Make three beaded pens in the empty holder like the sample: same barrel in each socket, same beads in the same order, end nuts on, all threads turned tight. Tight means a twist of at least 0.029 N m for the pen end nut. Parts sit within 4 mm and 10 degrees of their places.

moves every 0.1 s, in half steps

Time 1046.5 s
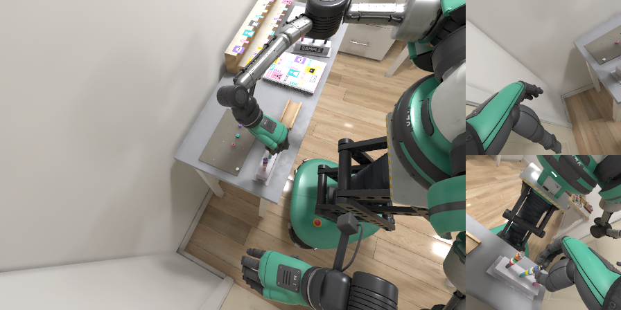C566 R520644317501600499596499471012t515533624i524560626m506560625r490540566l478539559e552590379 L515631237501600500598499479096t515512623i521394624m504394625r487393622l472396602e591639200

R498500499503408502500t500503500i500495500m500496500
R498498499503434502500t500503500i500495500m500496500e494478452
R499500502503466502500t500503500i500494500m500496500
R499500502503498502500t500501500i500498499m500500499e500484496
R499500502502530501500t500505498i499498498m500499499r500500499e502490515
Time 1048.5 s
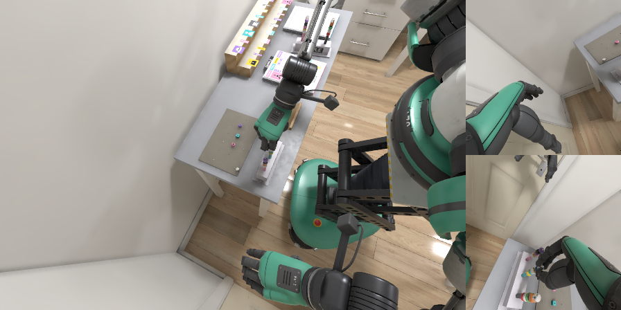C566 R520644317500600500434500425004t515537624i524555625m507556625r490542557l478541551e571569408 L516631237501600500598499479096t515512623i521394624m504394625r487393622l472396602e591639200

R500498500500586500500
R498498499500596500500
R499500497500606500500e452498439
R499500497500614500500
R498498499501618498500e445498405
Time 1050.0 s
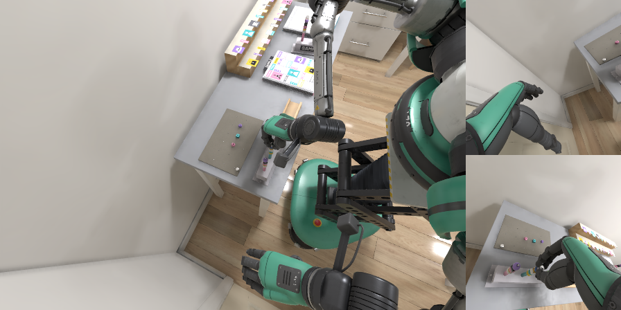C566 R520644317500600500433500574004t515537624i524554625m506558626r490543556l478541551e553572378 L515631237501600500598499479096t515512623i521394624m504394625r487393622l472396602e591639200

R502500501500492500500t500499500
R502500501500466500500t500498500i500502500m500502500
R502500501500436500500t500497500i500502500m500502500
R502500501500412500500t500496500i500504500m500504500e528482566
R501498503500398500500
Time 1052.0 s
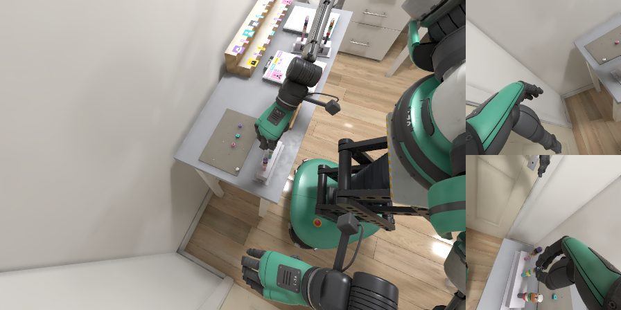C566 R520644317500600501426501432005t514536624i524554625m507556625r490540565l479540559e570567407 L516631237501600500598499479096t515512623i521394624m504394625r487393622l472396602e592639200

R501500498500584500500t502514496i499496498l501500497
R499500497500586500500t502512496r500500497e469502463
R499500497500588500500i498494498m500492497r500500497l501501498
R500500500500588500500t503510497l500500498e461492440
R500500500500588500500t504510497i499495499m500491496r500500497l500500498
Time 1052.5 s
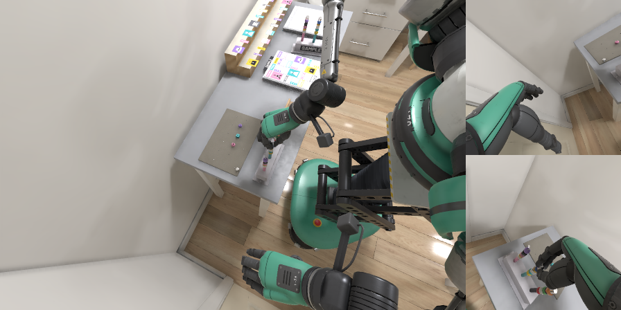C566 R520644317500600499400500502002t513538624i523553625m506557626r490540561l479540555e563567398 L516631237501600500598499479096t515512623i521394624m504394625r487393622l472396602e592639200

R500500500500588500500r500500497l500500498
R501500498500588500500e462508424
R500500500501586498500i499498498r500501497l500501498
R500500500501584498500
R502500501501560498500t503507498i499500500m500492496l500501498
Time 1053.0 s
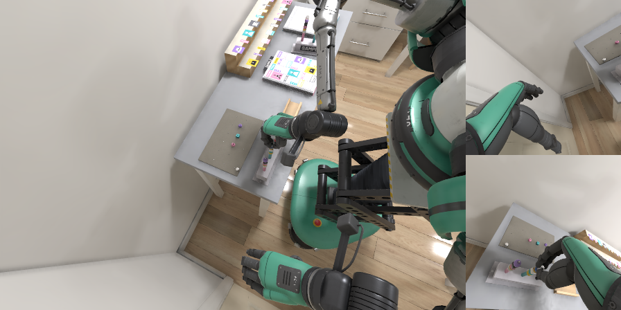C566 R520644316500600499428500569002t514538624i523551624m506558626r491541557l479541552e554570380 L515631237501600500598499479096t515512623i521394624m504394625r487393622l472396602e592639200

Ri500501501r499501499
R502500501m499491496l500501499
R502500501500500500500t503508497i500499499m499490495r499501499
Rt503509497i499498499m499489495r500502499
Rm500492496r500501499
R502500501500502500500t501504499i500499500m500497499r500500501
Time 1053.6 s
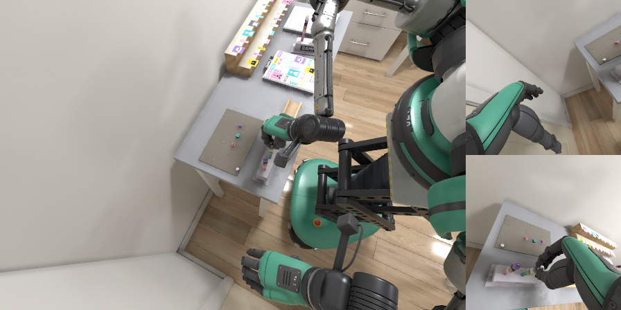C566 R520644316500600500432500573002t515538624i523552624m507557626r490543556l478542551e553571378 L515631237501600500598499479096t515512623i521394624m504394625r487393622l472396602e592639200

R502500501500506500500t500499500i500501500m500501500r500499501
R502500501500506500500m500501500
Rt500498500i500502500m500502500
Rt500497500i500503500
Rt500495500i500506500m499504499
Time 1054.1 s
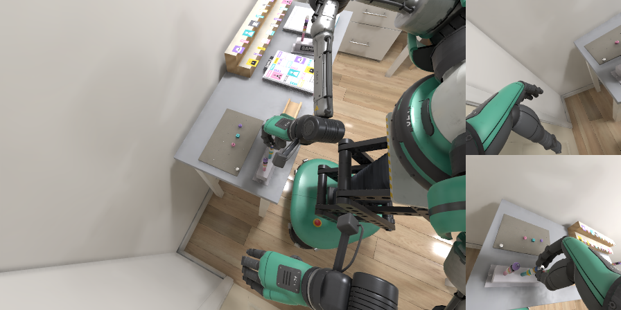C566 R520644317500600500434500575008t514535624i524555624m507560626r490542557l478542551e553571377 L516631237501600500598499479096t515512623i521394624m504394625r487393622l472396602e592639200

Rt501494500i501511500m499505499r500499502l500500503
Rt501496501i500511501m500504500r500499506l501498505
Ri500506501m500501500r500499506l501497505
R498494499i499501501r500499503l501498504
R498478499500498500500i500498500r500500502l500500503
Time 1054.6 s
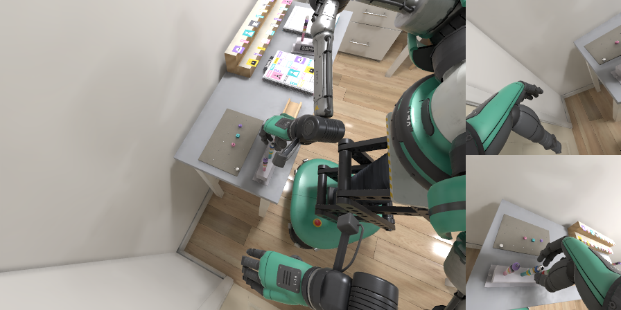C566 R520643317500600500434500575020t515530625i524565625m506564625r490540562l479539557e553571377 L516631237501600500598499479096t515512623i521394624m504394625r487393622l472396602e592639200

R498466499500494500500t500501500i500498500m500499500r500500504l500500503e507474504
R496472500500480500500i500498500r500500502l500500502e509476512
R489484498500468500500r500500502
R487494499500462500500r500500501
R485496498500462500500
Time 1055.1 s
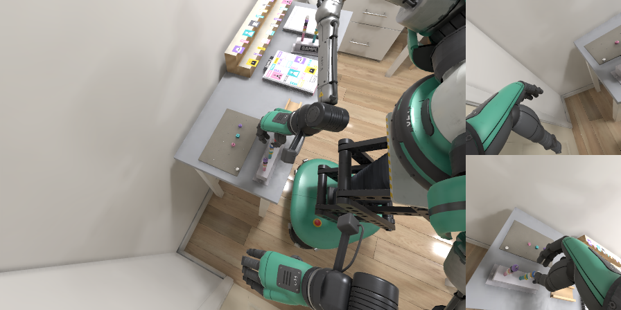C566 R518638316500600500419500558018t515530625i524563625m506563625r490540566l479539559e555567381 L516631237501600500598499479096t515512623i521394624m504394625r487393622l472396602e592639200

R487498499500460500500
R485498498499460502500
R488498497499460502500e514494531
R488498497500460500500e513496529
R485496498500460500500e513500529
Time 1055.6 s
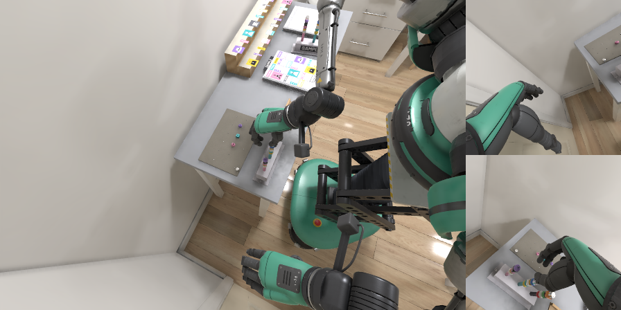C566 R514638316500600500404500526018t515530625i524563625m506563625r490540566l479539559e558566388 L516631237501600500598499479096t515512623i521394624m504394625r487393622l472396602e592639200

R485500498500460500500e513502529
R485500498499460502500
R486500496499460502500
R485500498500460500500
R485502498500460500500
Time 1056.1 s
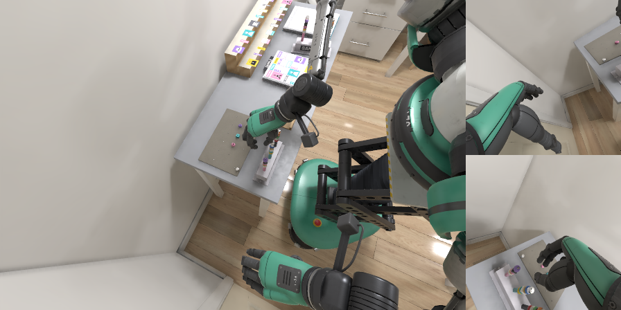C566 R510638315500600501400500491018t515530625i524563625m506563625r490540566l479539559e561568395 L516631237501600500598499479096t515512623i521394624m504394625r487393622l472396602e591639200

R485506498498460499500
R483510497499460502500e509508520
R481512496499460502500e506508513
R480514498500460500500e505510512
R480518498500460500500e500518507
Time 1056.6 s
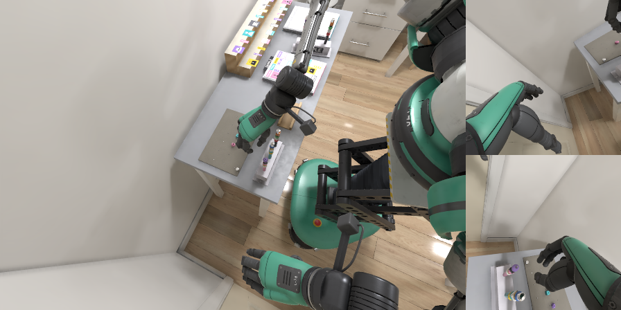C566 R506641314500600500410500457018t515530625i524563625m506563625r490540566l479539559e563571399 L516631237501600500598499479096t515512623i521394624m504394625r487393622l472396602e591639200

R480522498500460500500e498518503
R479522497499460502500e498518503
R479528497499460502500
R477532496499460502500
R475534495500460500500
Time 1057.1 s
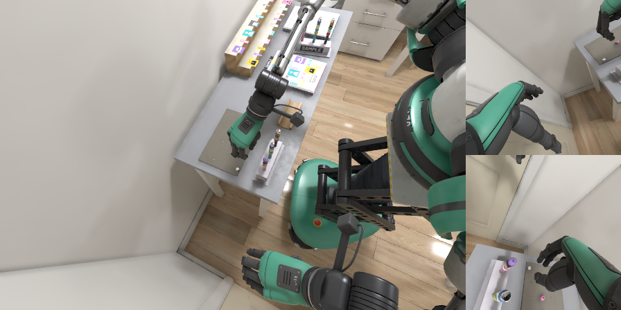C566 R500649313500600500431500428018t515530625i524563625m506563625r490540566l479539559e562576399 L516631237501600500598499479096t515512623i521394624m504394625r487393622l472396602e592639200

R474538496500460500500
R473542495499460502500
R474546496499460502500
R474546496500460500500
R473544495502460501500
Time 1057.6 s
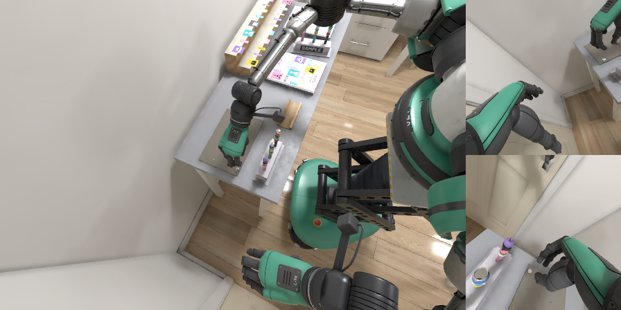C566 R494660312501600500460500409018t515530625i524563625m506563625r490540566l479539559e558590394 L516631237501600500598499479096t515512623i521394624m504394625r487393622l472396602e592639200

R475544495501462503500
R480548495499468502500
R485550498499478502500e491536464
R493548500500488500500
R497540501
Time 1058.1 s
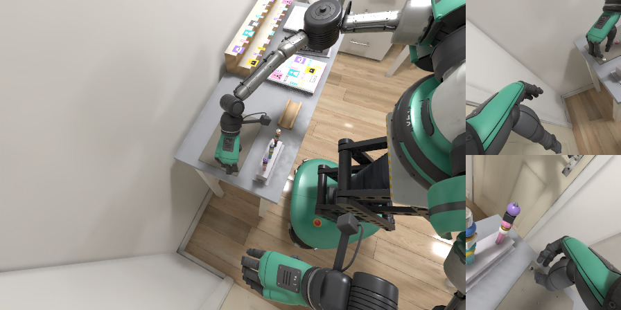C566 R490672312501600500479500402018t515530625i524563625m506563625r490540566l479539559e555602385 L515631237501600500598499479096t515512623i521394624m504394625r487393622l472396602e592639200

R502524501
R500506500501500503500
hold
hold
R504506498
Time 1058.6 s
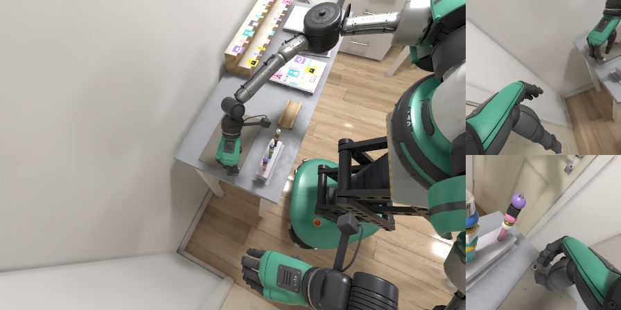C566 R490674311500600500480500402018t515530625i524563625m506563625r490540566l479539559e555603384 L516631237501600500598499479096t515512623i521394624m504394625r487393622l472396602e592639200

R508512495
R509518493
R505520496
R503520499
R500516500t500504500i500497500m500497500
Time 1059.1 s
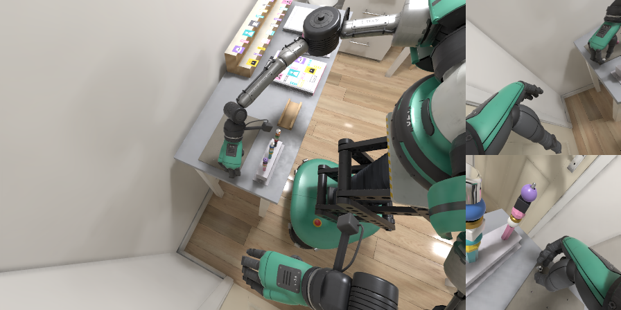C566 R491679310500600500479500402017t515531625i524563625m506563625r490540566l479539559e556606384 L516631237501600500598499479096t515512623i521394624m504394625r487393622l472396602e592639200

R500512500t500506500i500495500m500495500
Rt500506500i500495500m500495500
R502504501t500506500i500494500m500495500
Rt500507499i500494500m500495500
Rt500507499i500494500m500495500
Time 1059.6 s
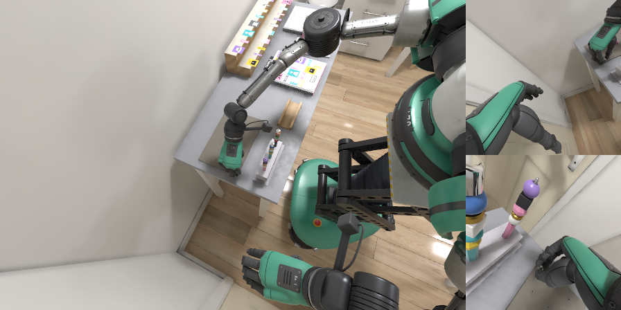C566 R491679311500600500479500402005t515536625i524555626m506556626r490540566l479539559e556606383 L516631237501600500598499479096t515512623i521394624m504394625r487393622l472396602e592639200

Rt500505498i500498499m500499499
Rt501509497i499498498m500498498r500500499
Rt501512496i498497498m500496497r500500497l500500497
Rl501500497
Ri499495499r500500497
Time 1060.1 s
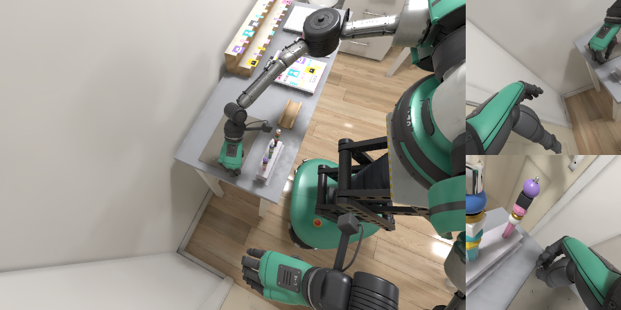C566 R491680311500600500479500402003t515537625i523555626m506556625r490540563l479539557e556606383 L516631237501600500598499479096t515512623i521394624m504394625r487393622l472396602e592639200

R501502498t501510497i499495498r500500497l501501498
R501488498l500500498
R501472498500498500500r500500497l500500498
R503458499500490500500r500500497l500500498
R509456501500482500500e497480505
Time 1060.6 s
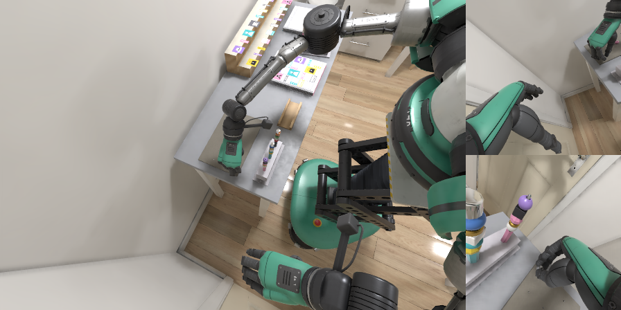C566 R492674310500600500484500401003t515537625i524555625m506556625r490540559l479540554e556605384 L515631237501600500598499479096t515512623i521394624m504394625r487393622l472396602e592639200

R513458498500472500500r500501497l500501498e495482497
R516462496500464500500e493486489
R517462494500460500500
R518462497500460500500r499501499l500501499
R518462497501460498500
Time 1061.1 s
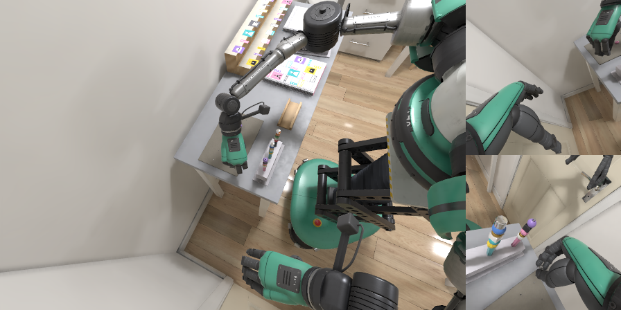C566 R496664309499600500516500401003t515537625i524555625m506556625r490541557l478541552e554601382 L515631237501600500598499479096t515512623i521394624m504394625r487393622l472396602e592639200

R518462497501460498500
R515462498500460500500r500502499
R515462498500460500500
R518460497500462500500
R519460495501462498500e490476473
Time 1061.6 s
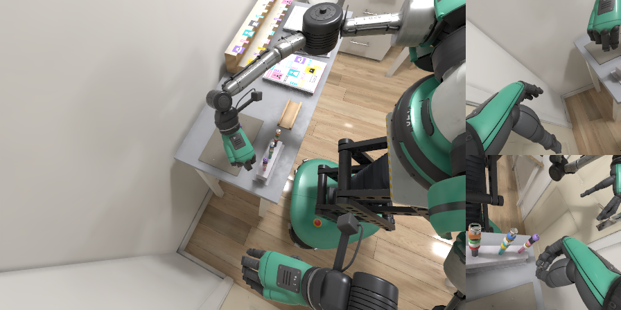C566 R500654309500600499548500413003t515537625i524555625m506556625r490543556l478542551e552598377 L515631237501600500598499479096t515512623i521394624m504394625r487393622l472396602e592639200

R518462497501460498500e491476469
R518462497500460500500e489478468
R516462496500460500500
R518462497500460500500
R518462497502460501500
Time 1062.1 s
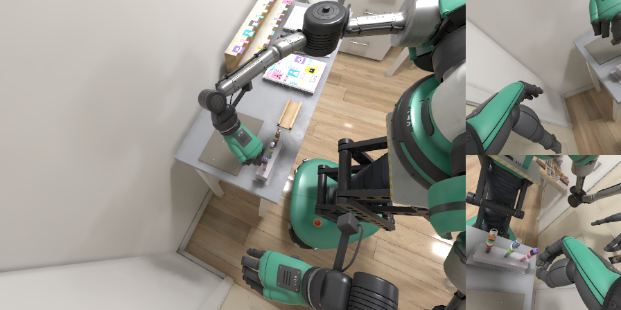C566 R504645308500600499576500435003t515537625i524555625m506556625r490543556l478542551e550593369 L516631237501600500598499479096t515512623i521394624m504394625r487393622l472396602e592639200

R518462497502462501500
R520466498501462498500
R524472495501460498500
R529482494500460500500
R532490493500462500500e501488491
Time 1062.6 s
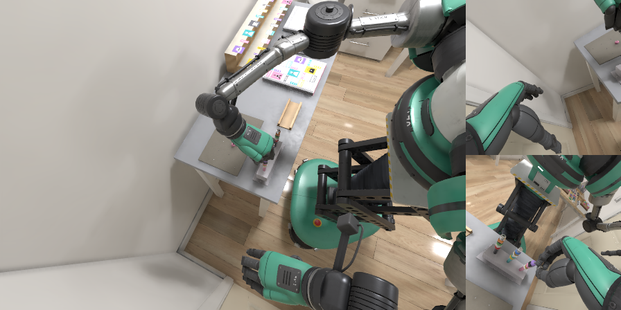C566 R510638306500600499594500465003t515537625i524555625m506556625r490543556l478542551e549589363 L515631237501600500598499479096t515512623i521394624m504394625r487393622l472396602e592639200

R531500495500468500500
R525506496503476499500
R515516498501486498500
R505520499
R500514500500500500500
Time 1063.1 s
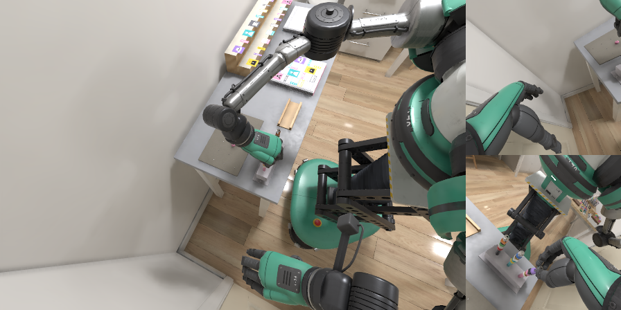C566 R514640306501600500598499480003t515537625i524555625m506556625r490543556l478542551e549589362 L516631237501600500598499479096t515512623i521394624m504394625r487393622l472396602e592639200

R500506500
hold
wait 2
R499500502
R499504502
R499506502
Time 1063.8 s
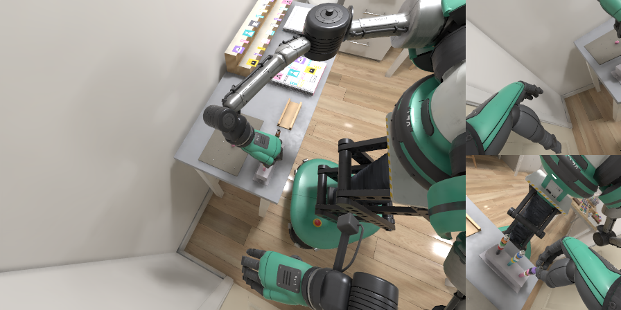C566 R514641306500600500598500479003t515537625i524555625m506556625r490543556l478542551e549590362 L516631237501600500598499479096t515512623i521394624m504394625r487393622l472396602e592639200

R500508500
R500506500
R502506501
R502506501
hold
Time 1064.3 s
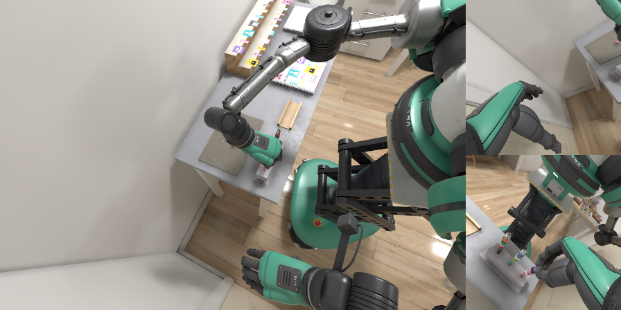C566 R514643306500600500598500479003t515537625i524555625m506556625r490543556l478542551e549591363 L516631237501600500598499479096t515512623i521394624m504394625r487393622l472396602e592639200

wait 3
R500502500
hold
hold
R500498500t500509497
R500494500
R500490500
R500488500
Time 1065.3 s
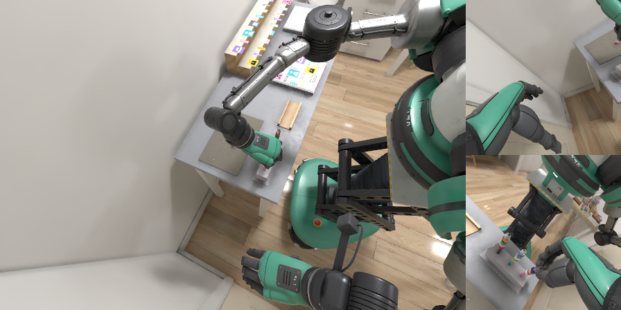C566 R514642306500600500598500479003t515537625i524555625m506556625r490543556l478542551e549591363 L515631237501600500598499479096t515512623i521394624m504394625r487393622l472396602e592639200

hold
hold
hold
R501506498t500510497
R501514498500504500500t500511497
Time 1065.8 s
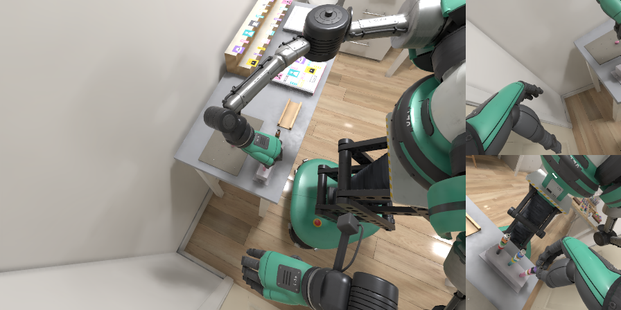C566 R514642306500600500598500479003t515537625i524555625m506556625r490543556l478542551e549590362 L516631237501600500598499479096t515512623i521394624m504394625r487393622l472396602e592639200

R500512500500524500500
R501504503500552500500m500495498e503504553
R501502503500582500500
R502502504500604500500e521504610
R503502502498616499500
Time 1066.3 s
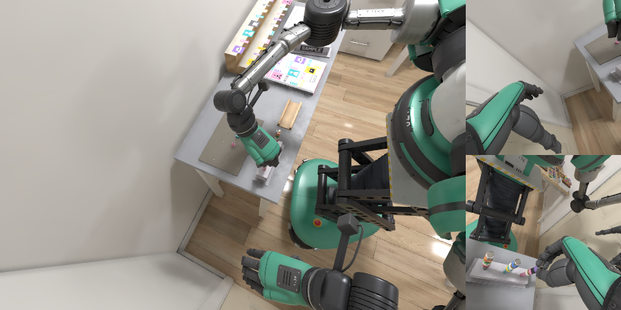C566 R514643306500600501567501426003t514538625i524555625m506556625r490543556l478542551e551592377 L516631237501600500598499479096t515512623i521394624m504394625r487393622l472396602e591639200

R503500502498618499500e539490611
R503500502498616499500
R504500500497614501500e541458580
R503502499497602501500e534440557
R503502499498590499500
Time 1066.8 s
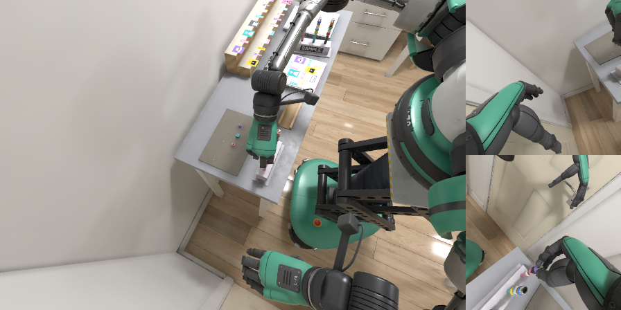C566 R515643306500600500478500402003t514538625i524555625m506556625r490543556l478542551e561584399 L516631237501600500598499479096t515512623i521394624m504394625r487393622l472396602e592639200

R503502499498582499500t502510496
R503502499498578499500e508426491
R503502499500574500500
R503502499501574498500
R503502499500584500500
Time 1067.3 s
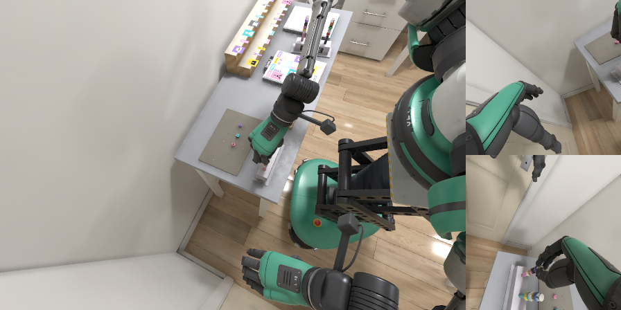C566 R515643306500600500422500437003t515538624i524555625m506556625r490543556l478542551e563569398 L516631237501600500598499479096t515512623i521394624m504394625r487393622l472396602e591639200

R500502500500598500500e475494455
R499502497500608500500e466494431
R499502497500616500500
R499502497501618498500e461504400
R499502497501618498500
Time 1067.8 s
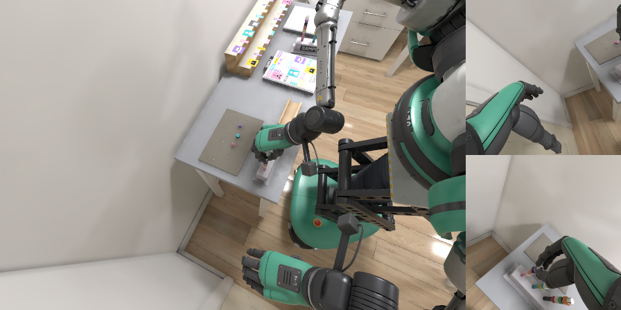C566 R515643305500600499404500528003t515537624i524555625m506556625r490543556l478542551e555568382 L516631237501600500598499479096t515512623i521394624m504394625r487393622l472396602e592639200

R501502498501606498500
R501502498501586498500e483520427
R503502499501556498500
R503502499501526498500
hold
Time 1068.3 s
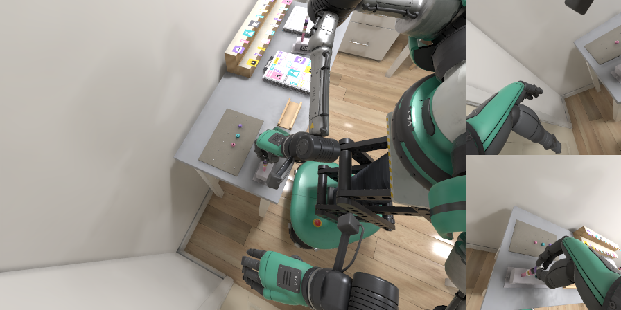C566 R515643305499600500432499573003t515538624i524555625m506556625r490543556l478542551e551571366 L516631237501600500598499479096t515512623i521394624m504394625r487393622l472396602e592639200

hold
R502502501499504497500t501507498i499497499m500496498
Rt500502500i500499500m500499500
R503502499501482498500t500499500i500501500m500501500
R503502499501452498500t500499500i500501500m500502500
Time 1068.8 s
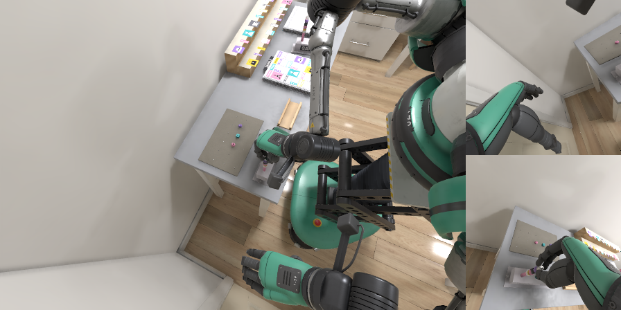C566 R515643305499600500427499568005t515536625i524556625m506557625r490543556l478542551e551571367 L516631237501600500598499479096t515512623i521394624m504394625r487393622l472396602e592639200

R502502501501418498500t500498500i500502500m500503500e514478562
R502500501501394498500t500498500i500503500m500503500
R503500502500384500500t500495499i500506499m500505500r500499502l500499501e530486602
R503498502498382499500t500496500i500505500r500497503
R502498504498382499500r500498506l501498505e539504595
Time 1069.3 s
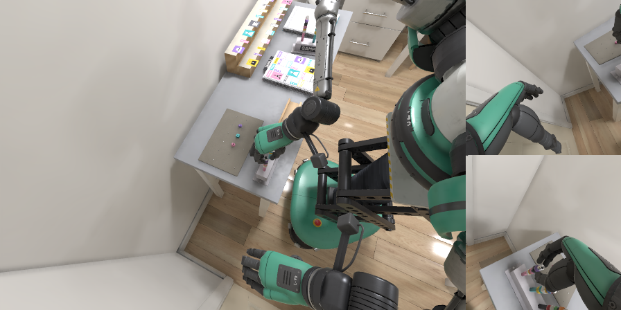C566 R515644305501600500402501482016t515531624i524562625m506562625r490541558l478541552e557568387 L516631237501600500598499479096t515512623i521394624m504394625r487393622l472396602e592639200

R501496503500386500500t500499500r500500505l501499504e539494572
R499498502499400502500r500500504e528488542
R497498501497414501500l500500502
R497498501498424499500r500500502
R496496500497426501500r500500502l500500502
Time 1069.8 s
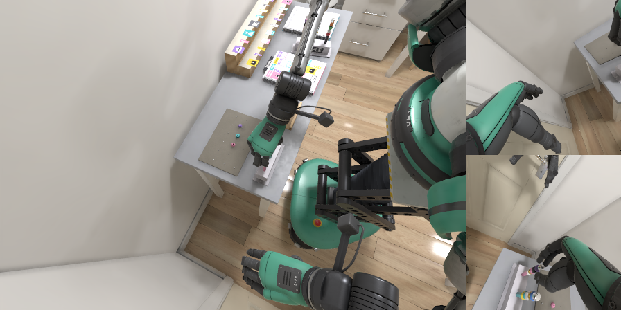C566 R515644306500600501445501417017t515531624i524562625m506563625r490541563l478540557e563568398 L516631237501600500598499479096t515512623i521394624m504394625r487393622l472396602e592639200

R497496498497426501500r500500502e493580516
R497498501497426501500l500500502e489602510
R498500503500418500500r500499501
R499500502500402500500r500499501
R498500499500390500500
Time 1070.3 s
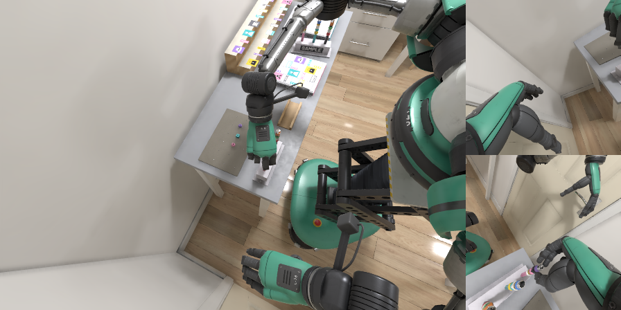C566 R515644306501600500516500401017t515531624i524562625m506563625r490540566l478540559e559588397 L516631237501600500598499479096t515512623i521394624m504394625r487393622l472396602e591639200

R499500497499384502500e460528411
R498500499501382503500
R498500499501380503500
R499502497502380501500t500505500i500495500m500495500e472492372
R498502496503380502500
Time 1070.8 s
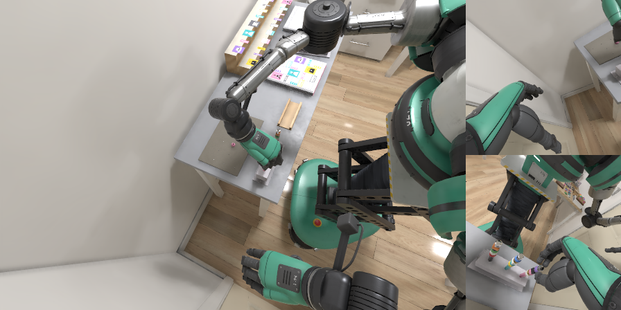C566 R515644306501600498593499464013t515532624i524560626m506561625r490540566l478540559e550592371 L515631237501600500598499479096t515512623i521394624m504394625r487393622l472396602e592639200

R497498498503390502500i500495500m500495500
R500500500503410502500t500504500i500494500m500495500
R499498502503438502500t500504500i500494500m500495500e504484451
R499498502502468504500t500499500i500494500m500498500
R498500503503502502500t500504499i499498499m500499499
